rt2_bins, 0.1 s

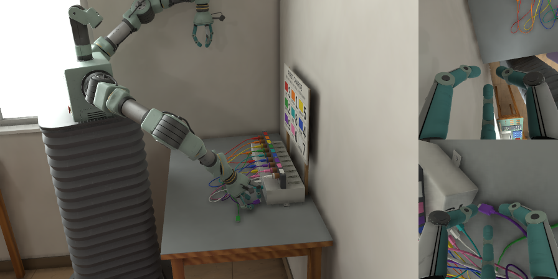R 517 -444 26, 59 7 -80, -78 29 -55, 39, tips 0 -27 147, 25 14 147, -23 13 147. L 600 176 528, 0 0 -100, 0 -100 0, 30, tips 0 23 147, 20 -11 147, -20 -11 147. Camera -118 -1737 902, 32 86 -39, 93 -37 -7

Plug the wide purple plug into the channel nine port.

0 123 125 133 118 119 144 189 128 129 128 125 125 127 129 128 128 128 128 128 128 128 128 200 128 128 128 128 128 128 128 128 128
